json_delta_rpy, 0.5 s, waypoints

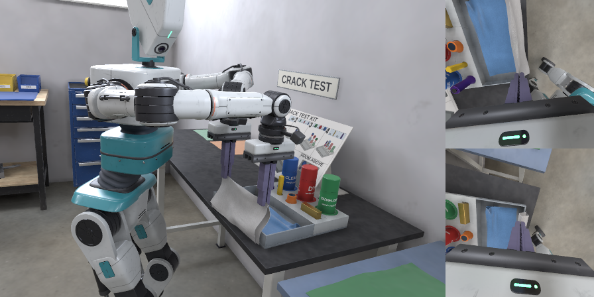R 511 -238 117, 0 0 -100, -75 -66 0, 2. L 377 -83 118, 0 0 -100, -76 -65 0, 2. Base. Camera 550 -1066 489, -18 94 -28, 97 21 8

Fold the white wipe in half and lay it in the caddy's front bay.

{"right": {"position": {"x": 35.9, "y": 30.5, "z": -18.2}, "rotation": {"roll": 0.0, "pitch": -0.3, "yaw": 0.0}, "grip": 0.01}, "left": {"position": {"x": 35.3, "y": 30.8, "z": -18.3}, "rotation": {"roll": 0.1, "pitch": 0.0, "yaw": -0.1}, "grip": 0.01}, "base": {"forward": -0.2, "left": 0.0, "turn_left": 0.0}}
